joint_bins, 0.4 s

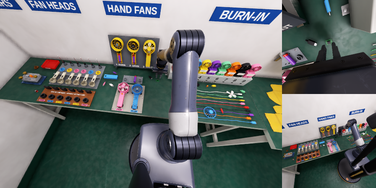R joints -8 57 73 0 50 10, 585 79 50, 0 0 -100, -4 -100 0, 21. Torso joints 535. Base. Camera 8 161 743, 49 6 -87, 11 -99 0

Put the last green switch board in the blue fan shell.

128 130 127 128 128 134 49 128 128 128 128
